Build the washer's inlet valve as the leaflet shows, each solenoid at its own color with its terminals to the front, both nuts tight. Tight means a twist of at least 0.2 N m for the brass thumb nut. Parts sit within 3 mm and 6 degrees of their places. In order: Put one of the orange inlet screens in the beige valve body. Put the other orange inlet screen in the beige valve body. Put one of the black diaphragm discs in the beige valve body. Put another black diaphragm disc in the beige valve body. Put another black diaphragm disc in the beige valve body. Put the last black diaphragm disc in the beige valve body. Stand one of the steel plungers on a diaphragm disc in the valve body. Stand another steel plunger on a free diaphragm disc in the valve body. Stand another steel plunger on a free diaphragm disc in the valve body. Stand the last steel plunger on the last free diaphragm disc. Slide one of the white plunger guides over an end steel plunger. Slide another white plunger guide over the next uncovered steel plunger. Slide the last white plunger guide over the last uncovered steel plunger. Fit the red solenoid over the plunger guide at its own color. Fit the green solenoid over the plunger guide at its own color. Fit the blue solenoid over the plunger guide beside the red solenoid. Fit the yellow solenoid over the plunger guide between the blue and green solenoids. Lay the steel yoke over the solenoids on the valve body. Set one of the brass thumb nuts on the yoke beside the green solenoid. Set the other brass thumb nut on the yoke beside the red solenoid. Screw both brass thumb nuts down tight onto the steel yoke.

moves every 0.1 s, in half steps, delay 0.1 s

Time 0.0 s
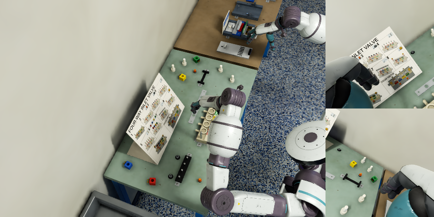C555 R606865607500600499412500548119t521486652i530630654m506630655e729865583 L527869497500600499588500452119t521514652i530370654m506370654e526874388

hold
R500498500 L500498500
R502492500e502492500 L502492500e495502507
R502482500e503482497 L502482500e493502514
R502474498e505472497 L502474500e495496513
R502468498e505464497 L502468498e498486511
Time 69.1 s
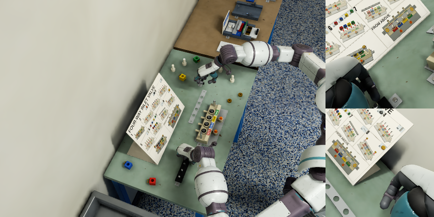C555 R529912580500600500400500505013t524535633i526581636m508555593e664884601 L497941473498600502578502438007t524462634i526423636m509446593e539885341

L500502498i501505500
Lt501497500i501505500
Li501505500
Lt500497500i500505500
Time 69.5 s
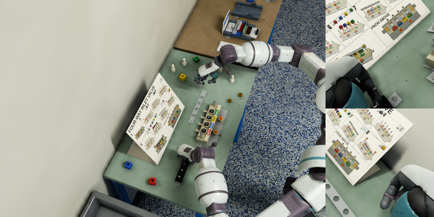C555 R529912580500600500400500505013t524535633i526581636m508555593e664884601 L497941473498600502578503438000t524457634i527429636m509446593e539885340

Lt500500499i500501499
Lt500498498i500502498m500500499
Lt501496497i501504497m500500496
Lt501495498
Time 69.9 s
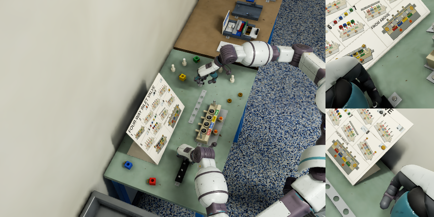C555 R529912580500600500400500505013t524535633i526581636m508555593e664884601 L497941473498600502578503438000t524457633i527430635m509446591e539885340

Lm500500496
Li501505498m500500496
L500498500t500495498m500500496
L500482502m500500496
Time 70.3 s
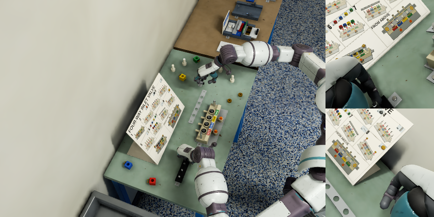C555 R529912580500600500400500505013t524535633i526581636m508555593e664884601 L497941473498600502578502438000t524456633i528431635m509446586e539885340

L500462502e490480500
L504438509m500500496e485474506
L511424520500498502500e481476517
L522422540500496502500m500500497e474484537
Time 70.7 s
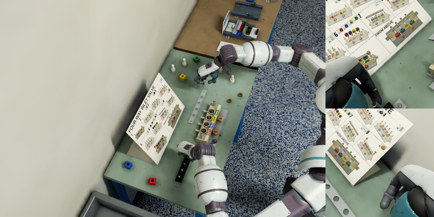C555 R529912580500600500400500505013t524535633i526581636m508555593e664884601 L498930475498600502578503438000t524456633i528431635m509446581e537881342

L529428557500494500500m500499498
L540440577500494500500
L547448590500494502500
L553462599500494502500e466510610
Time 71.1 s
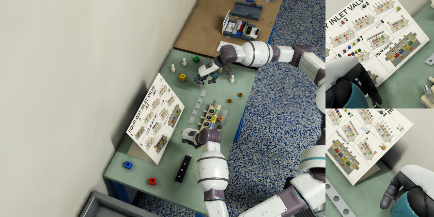C555 R529912580500600500400500505013t524535633i526581636m508555593e664884601 L506917489497600503581504441000t524456633i528431635m509445579e530881356

L554468602500494502500e469508616
L554478602500494502500e476510620
L557484604500494502500e483512623
L557492604500494502500e492512625
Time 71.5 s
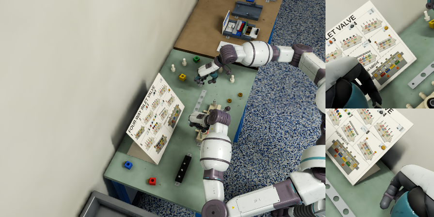C555 R529912580500600500400500505013t524535633i526581636m508555593e664884601 L517912510495600503583505445000t524456633i528431635m509445579e525883381

L557494604500494502500e498512626
L556502602500494502500e505512622
L556514600500494502500e513516618
L550526593500494502500e520518604
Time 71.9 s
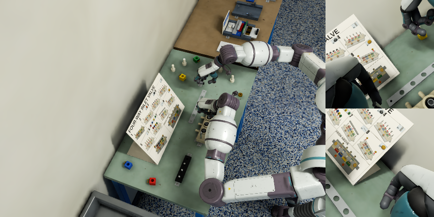C555 R529912580500600500400500505013t524535633i526581636m508555593e664884601 L529912531494600502586506449000t524456633i528431635m509445579e526886406

L544540582500494502500e524522587
L532554560e524528560
L523564538e522530534
L510558518502498502500e517528511
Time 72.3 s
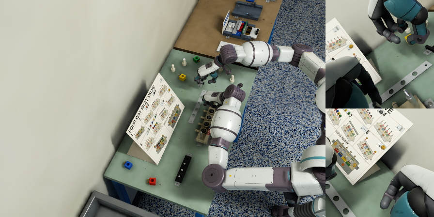C555 R529913581500600500400500505013t524535633i526581636m508555593e664884601 L536922545494600502587506451000t524456633i528431635m509445579e531891420

L504542507
L502524500
hold
hold
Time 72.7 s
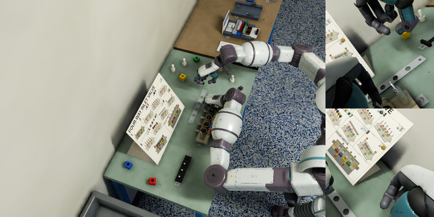C555 R529912580500600500400500505013t524535633i526581636m508555593e664884601 L537928545493600503588508452000t524456633i528431635m509445579e532894420

hold
L498502502
L498504502502500500500
L498506502
L500508500
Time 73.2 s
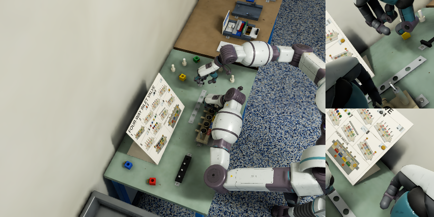C555 R529912580500600500400500505013t524535633i526581636m508555593e664884601 L536929546493600504588508452000t524456633i528431635m509445579e533895420

L500506500
L500506500
L500506500t502495499m500499499
L500508500
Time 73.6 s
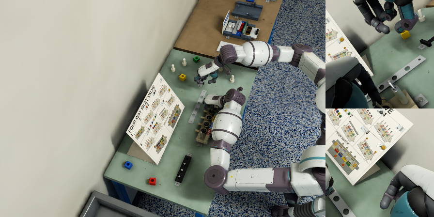C555 R529912580500600500400500505013t524535633i526581636m508555593e664884601 L536930546493600504588508452000t524456633i528431635m509445579e533895420

L500510500
L500510500
L500508500
L500504500
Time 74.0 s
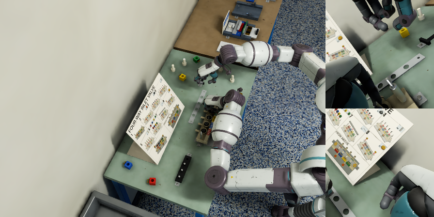C555 R529912580500600500400500505013t524535633i526581636m508555593e664884601 L536932546493600504588508452000t525456633i528431635m509444579e534896419

L500502500
hold
hold
L500500500t500498499i500503499
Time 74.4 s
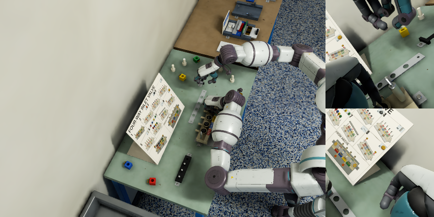C555 R529912580500600500400500505013t524535633i526581636m508555593e664884601 L536932546493600504588508452000t525456633i528431635m509444579e534896419

Lt500500501i500501500
L500498500t500501500i500499500
hold
Lt500501499i500499499
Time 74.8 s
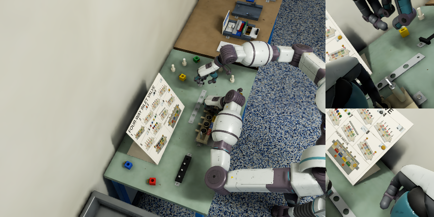C555 R529912580500600500400500505013t524535633i526581636m508555593e664884601 L536932546493600504588508452001t524457634i527429636m509444579e534896419

Lt500501500i500499500
Lt500505500i499495500m500500501
L500498500t500505500i499493500m500501506
L500484500t500503500m500500507
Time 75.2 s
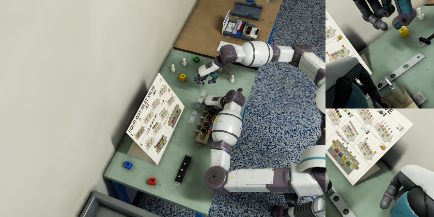C555 R529912580500600500400500505013t524535633i526581636m508555593e664884601 L536932546493600504588508452007t524461633i527425635m509444580e534896419

L500468498t500499500i500499500m500500507e490482502
L494452491t500501500i500498500m500500507e485474497
L489446478500498498500m500501506e482474486
L475448452500496498500m500501505e481478463
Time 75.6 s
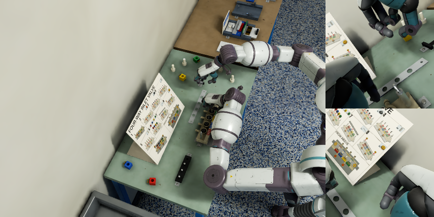C555 R529912581500600500400500505013t524535633i526581636m508555593e664884601 L535923544493600504588508453009t524462633i526421635m509445590e531892419

L463454428500492498500e478480441
L453466412500490498500e481484424
L449474405498488498500e485486415
L449482401498488498500e490488410
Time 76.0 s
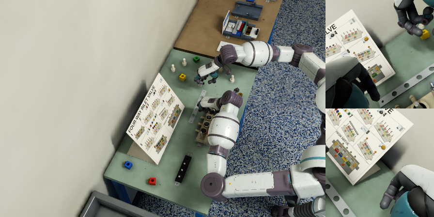C555 R529912580499600500400499505013t524535633i526581636m508555593e664884601 L526915527494600503591507459010t524463633i526421635m509445593e527889404

L449488401498488498500e493490407
L450494399498488498500e496490404
L448492399498488498500e501488405
L448496399498488498500e505486405
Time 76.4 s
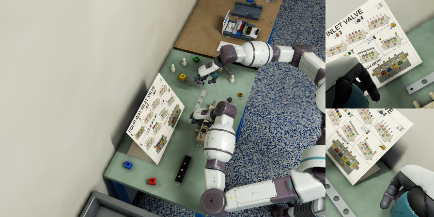C555 R529912580499600500400499505013t524535633i526581636m508555593e664884601 L516913506495600502594506466010t524463633i526421635m509445593e526886384

L449500401500488498500e509486406
L447502401500488498500e513486405
L449506401500488498500e517484406
L449514401498488498500e522484409
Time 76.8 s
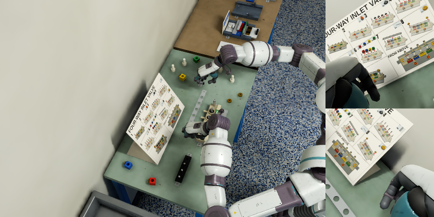C555 R529912580499600500400499505013t524535633i526581636m508555593e664884601 L505914486496600502597504475010t524463633i526421635m509445593e529883363

L449520403498488498500e525486412
L453530410500490498500e527492420
L461544421500490498500e529498430
L470554439500492498500e527504449
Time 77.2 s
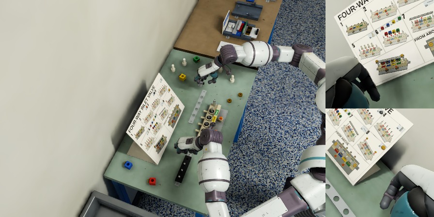C555 R529913580500600500400500505013t524535633i526581636m508555593e664884601 L495920467497600501598503482010t524463633i526421635m509445593e535882346

L478558456500494500500e524508464
L488556476e516512480
L494540491
L498520498
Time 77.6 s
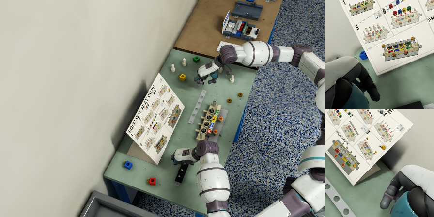C555 R529912580500600500400500505013t524535633i526581636m508555593e664884601 L492931461498600501599502485010t524463633i526421635m509445593e538884341

hold
hold
hold
hold
L500506502
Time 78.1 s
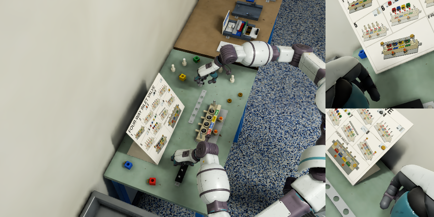C555 R529912580500600500400500505013t524535633i526581636m508555593e664884601 L492931461497600501599503485010t524463633i526421635m509445593e539884341

L503514505
L504520507498500500500
L504524509
L504526509
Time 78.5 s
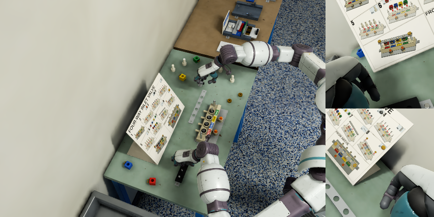C555 R529912580500600500400500505013t524535633i526581636m508555593e664884601 L493935462497600500599503485010t524463633i526421635m509445593e539886342

L506526507
L503522503
L502518502t500497500i500502500
L500512500t500494500i500505500
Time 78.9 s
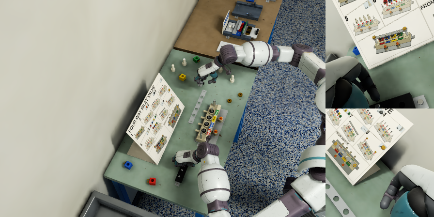C555 R529912580500600500400500505013t524535633i526581636m508555593e664884601 L493940463497600500599503485009t524463633i526421635m509445593e539888343

L500508500
Li501505500
Lt500498500i501505500
Lt500498500i501505500
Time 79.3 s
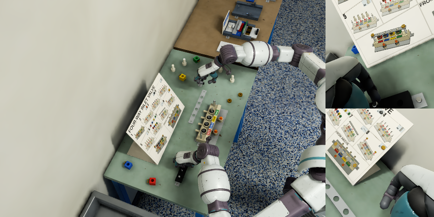C555 R529912580500600500400500505013t524535633i526581636m508555593e664884601 L493941463497600500599503485000t524457633i527427635m509445593e540889343

Lt500497500i500505500
Lt500500499i500501499
Lt500498498i500502498m500500498
Lt501496497i501504497m500501496
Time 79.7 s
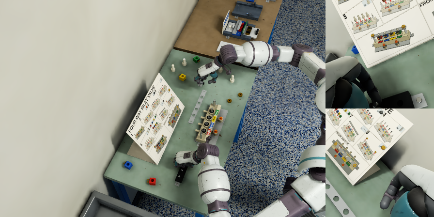C555 R529912580500600500400500505013t524535633i526581636m508555593e664884601 L493941463497600500599503485000t524457633i527429635m509445592e540889343

hold
Lt501495498i501505498m500500496
Lm500500496
L500498500m500500496
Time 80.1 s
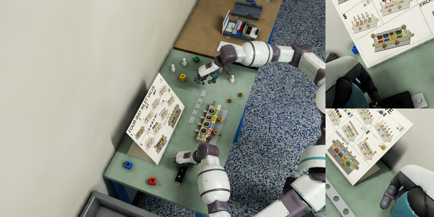C555 R529912580500600500400500505013t524535633i526581636m508555593e664884601 L493941463497600500599503485000t524456632i527430635m509446587e540889343

L500482500m500500496
L500462502m500500496
L504440507500502500500e485474506
L510426518500506500500m500500497e480470513
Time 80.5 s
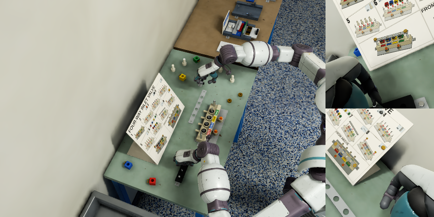C555 R529912580500600500400500505013t524535633i526581636m508555593e664884601 L494934464497600500599503484000t524456632i527430635m509446582e538886344

L517420539500510500500e475474526
L529428557500514500500m500499498
L538438575498518502500
L545450588498520502500
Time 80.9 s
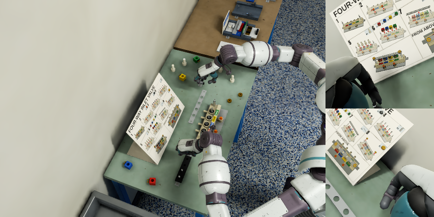C555 R529912580500600500400500505013t524535633i526581636m508555593e664884601 L499919474496600500597504475000t524456632i527430635m509445579e533883352

L549460597500520500500e468500583
L551470599500520502500e471500587
L552478601500520502500e477502589
L554484600500520502500e482506592
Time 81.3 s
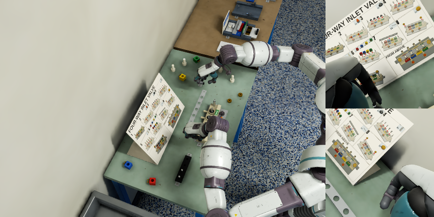C555 R529912580500600500400500505013t524535633i526581636m508555593e664884601 L510912494495600501592505461000t524456632i527430635m509445579e527883370

L552488603500518502500e487506593
L554498602500518502500e490510592
L554502602502520502500e496510589
L551514599502520502500e501512584
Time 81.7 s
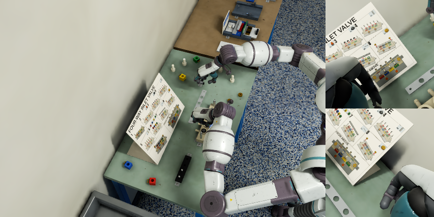C555 R529912580500600500400500505013t524535633i526581636m508555593e664884601 L521911516493600501586506449000t524456632i527430635m509445579e525885390

L547526590502518502500e507516574
L540540577502516502500e512520561
L531556556502514502500
L521564538502510502500
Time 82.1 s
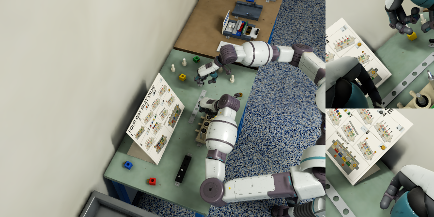C555 R529912581500600500400500505013t524535633i526581636m508555593e664884601 L530919532492600503579508439000t524456632i527430635m509445579e527889403

L510558518
L503544505
L498522498
hold
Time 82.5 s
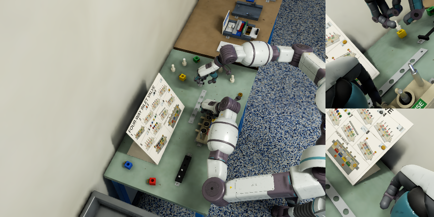C555 R529912580500600500400500505013t524535633i526581636m508555593e664884601 L531928535492600503578508438000t524456632i527430635m509445579e530894404

hold
hold
L502502500
L504506501502500502500
L504508501
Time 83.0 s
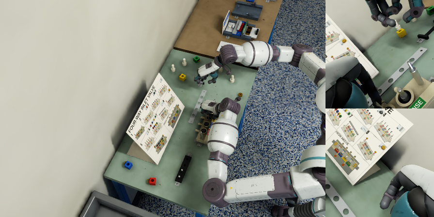C555 R529912580500600500400500505013t524535633i526581636m508555593e664884601 L531928535492600504578509438000t524456632i527430635m509445579e530894403

L502508500
L500506500
L500508500
L500508500e498496498
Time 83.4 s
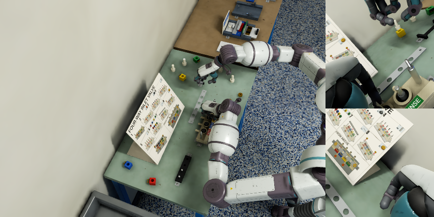C555 R529912580500600500400500505013t524535633i526581636m508555593e664884601 L531930535492600505578510438000t524456632i527430635m509445579e530895403

L500508500
L500506500
L500508500
L500508500
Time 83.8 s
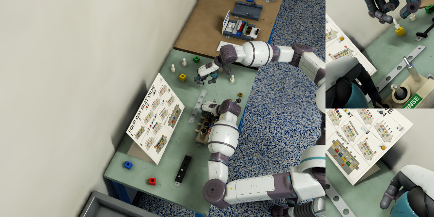C555 R529912580500600500400500505013t524535633i526581636m508555593e664884601 L531932535492600505578510438000t524456632i527430635m509445579e530895403

L500506500
L500504500
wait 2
L500500500t500497499i500504498
Lt500499500i500501500
Lt500501500i500499500
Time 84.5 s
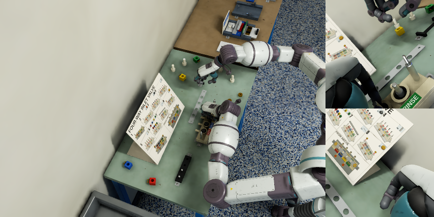C555 R529912580500600500400500505013t524535633i526581636m508555593e664884601 L531932535492600505578510438000t524456632i527430635m509445579e530895402

hold
Lt500501500i500499500
Lt500501500i500499500
Lt501503500i500497500
L500496500t501505500i500495499
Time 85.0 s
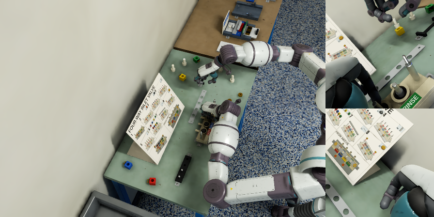C555 R529912580500600500400500505013t524535633i526581636m508555593e664884601 L531932535492600505578509438001t524458632i527428635m509445579e530895402

L500484500t500504500i499495500m500500502
L500468498t499500500i499498500m500501507
L496454491t499502501i499496501m500502509
L489446480m500501509e485472487
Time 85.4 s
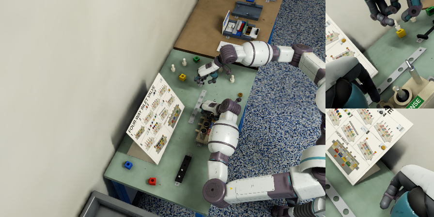C555 R529912580500600500400500505013t524535633i526581636m508555593e664884601 L531926534492600505578510438006t524461632i526423635m509446586e529893402

L476448456500496498500m500499506e482468465
L464454434500494498500m500499504e485470442
L454464416498494498500e488476423
L452472406498494498500e494478411
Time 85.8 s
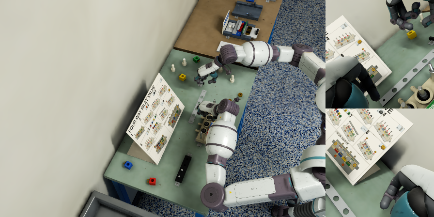C555 R529912580499600500400499505013t524535633i526581636m508555593e664884601 L525917522492600504580509440010t524463633i526420635m509446592e526887391

L451482403499492496500e499480406
L449488403499492496500e505480405
L449492405498492498500e509480406
L449494405498492498500e513478407
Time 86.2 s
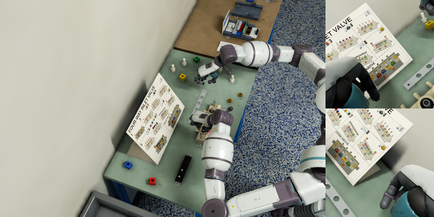C555 R529912580499600500400499505013t524535633i526581636m508555593e664884601 L514914502494600503583507444010t524463633i526420635m509446592e527883371

L449494403500492498500e517476406
L450498401500492498500e521476405
L451498403500492498500e524476408
L449500403497492497500e527474414
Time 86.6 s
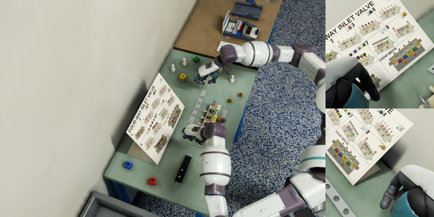C555 R529912580499600500400499505013t524535633i526581636m508555593e664884601 L504913482495600503586506449010t524463633i526420635m509446592e531879351

L449506403497492497500e530474417
L449508403500492498500e535474418
L451516404500492498500e537476422
L452520406500492498500e539476427
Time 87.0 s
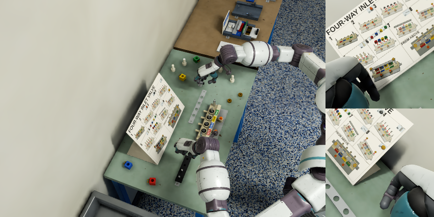C555 R529912580500600500400500505013t524535633i526581636m508555593e664884601 L493915462496600502589504454010t524463633i526420635m509446592e538873334

L455532412500492498500e537482436
L459544421500492498500e533488447
L470554439
L478554460500496500500
